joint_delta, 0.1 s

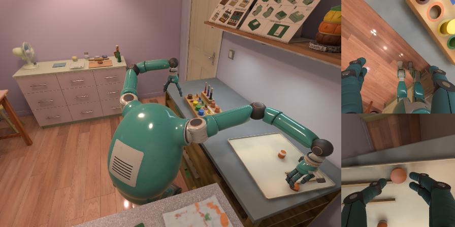R joints 123 65 104 81 76 86 -70, 206 -726 46, 0 1 -100, -67 74 0, 47, tips 0 -33 146, 12 31 147, -12 31 147. L joints 127 68 -72 102 -71 100 -26, 494 164 149, 0 0 -100, 0 -100 0, 126, tips 0 75 145, 12 -74 147, -12 -74 147. Torso joints 361. Base. Camera -563 -483 796, 70 44 -56, 54 -84 1

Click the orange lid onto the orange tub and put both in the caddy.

R489504525501509483497501t500501500i500500500m500500500 B500500500
